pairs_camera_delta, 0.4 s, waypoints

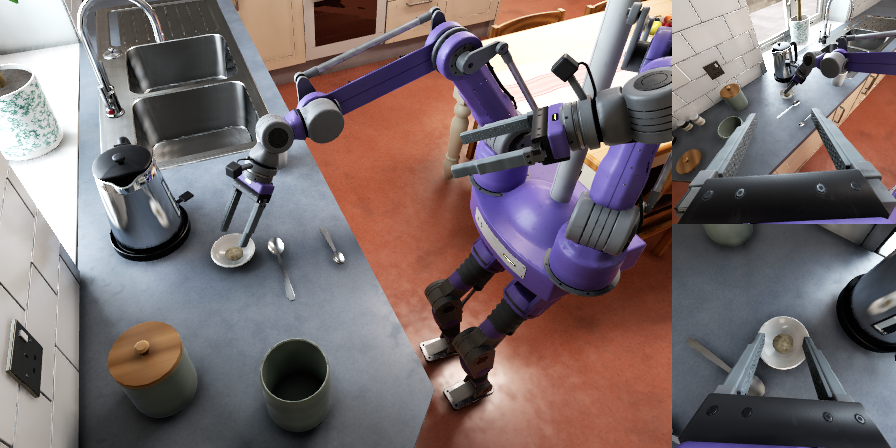R -223 21 1035, -41 87 29, -73 -50 47, 56. L 191 -105 698, -83 16 54, 33 -64 69, 80. Camera 839, -1 -68 -73

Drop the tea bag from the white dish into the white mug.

R: position x=-7 y=+30 z=+22 grip=-7 | L: position x=+0 y=+0 z=+0
